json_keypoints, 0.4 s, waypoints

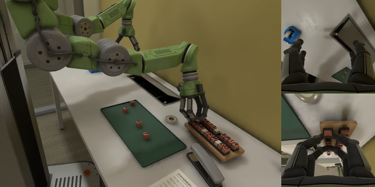R 596 -165 69, 11 -45 -89, 97 24 0, 13, tips 19 -14 146, 18 15 146, -18 6 142, -18 -3 142. L 409 422 161, 0 0 -100, 86 -50 0, 126, tips 18 74 147, 18 -74 147, -18 -74 147, -18 74 147. Base. Camera 233 -716 504, 21 85 -48, 98 -21 6
{"right": {"points": [582.8, -110.7, 175.1, 580.1, -168.9, 68.9, 612.2, -160.8, 68.9], "thumb": [18.7, -14.3, 145.7], "index": [18.4, 14.9, 146.1], "middle": [-18.4, 6.4, 142.4], "ring": [-18.4, -3.2, 142.0]}, "left": {"points": [409.5, 421.8, 281.4, 472.5, 385.0, 161.4, 346.1, 458.4, 161.5], "thumb": [18.4, 74.0, 146.6], "index": [18.4, -74.1, 146.5], "middle": [-18.4, -74.1, 146.5], "ring": [-18.4, 74.1, 146.5]}, "base": [0.0, 0.0, 0.000]}

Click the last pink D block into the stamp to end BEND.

{"right": {"points": [582.7, -110.2, 175.6, 578.1, -168.9, 69.4, 614.0, -159.9, 69.3], "thumb": [18.3, -16.7, 145.7], "index": [18.4, 16.3, 146.4], "middle": [-18.4, 7.8, 142.8], "ring": [-18.4, -4.6, 142.3]}, "left": {"points": [409.3, 421.8, 281.5, 472.3, 385.1, 161.5, 346.0, 458.4, 161.6]}}
